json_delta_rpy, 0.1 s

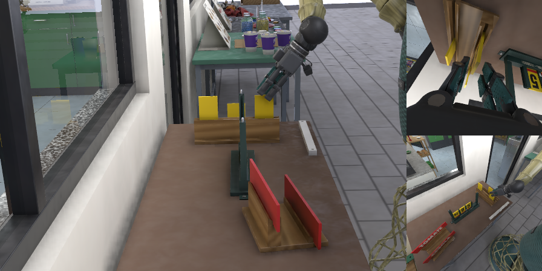R 595 -71 164, 62 0 -78, 1 100 0, 30. Camera 708 1708 611, 5 -95 -31, -100 -4 -4

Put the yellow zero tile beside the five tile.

{"arm": {"position": {"x": 0.4, "y": 0.2, "z": -0.2}, "rotation": {"roll": -0.2, "pitch": 0.2, "yaw": -0.3}}}
